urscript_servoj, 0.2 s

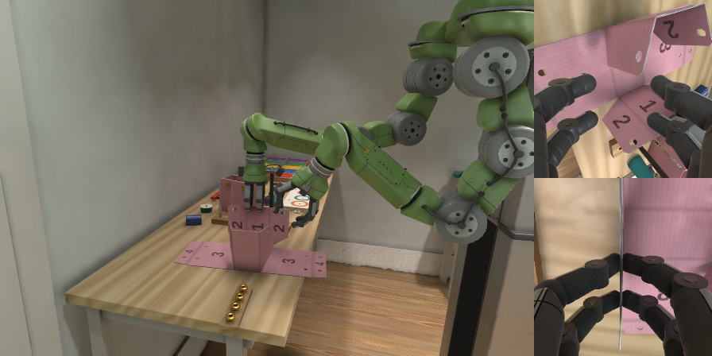R joints -16 20 45 38 46 -129 -29, 590 -48 125, 0 0 -100, -4 100 0, 0, tips 19 -6 146, 18 5 146, -18 3 145, -18 -8 145. L joints -13 -23 35 114 43 -117 -138, 471 90 166, 49 -19 -85, 84 -16 52, 45, tips 19 30 147, 18 -30 147, -18 -31 147, -18 31 147. Torso joints 782. Base. Camera 403 958 487, 14 -96 -25, -99 -15 2
servoj([-0.2861, 0.3458, 0.7925, 0.6591, 0.8085, -2.2541, -0.5126]) # right
rq_move(255) # right
set_thumb([0.019, -0.006, 0.146]) # right
set_index([0.018, 0.005, 0.146]) # right
set_middle([-0.018, 0.003, 0.145]) # right
set_ring([-0.018, -0.008, 0.145]) # right
servoj([-0.2275, -0.3947, 0.6092, 1.9935, 0.7527, -2.0376, -2.4158]) # left
rq_move(165) # left
set_thumb([0.019, 0.030, 0.147]) # left
set_index([0.018, -0.030, 0.147]) # left
set_middle([-0.018, -0.031, 0.147]) # left
set_ring([-0.018, 0.031, 0.147]) # left
set_torso([0.782])
set_base([0.000, 0.000, 0.0000])

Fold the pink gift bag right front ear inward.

servoj([-0.2841, 0.3401, 0.7883, 0.6643, 0.8058, -2.2458, -0.5196]) # right
set_thumb([0.019, 0.024, 0.125]) # right
set_index([0.018, -0.036, 0.114]) # right
set_middle([-0.018, -0.037, 0.113]) # right
set_ring([-0.018, 0.032, 0.114]) # right
servoj([-0.2308, -0.4010, 0.5973, 2.0084, 0.7545, -2.0187, -2.4661]) # left
rq_move(163) # left
set_index([0.018, -0.031, 0.146]) # left
set_base([0.000, 0.000, -0.0002])
